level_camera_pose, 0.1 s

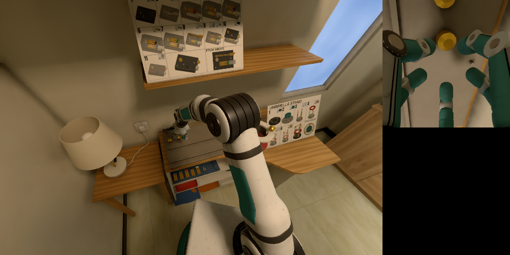R -77 727 579, -13 95 27, 53 -17 83, 49, tips 0 -32 147, 31 -11 147, 20 26 147, -19 26 146, -31 -10 146. Camera 817, 0 75 66, 100 0 0
R481682395487595527553483583049t500500500i500500500m500500500r500500500l500500500

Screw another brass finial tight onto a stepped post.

R478686398493599513549492587050
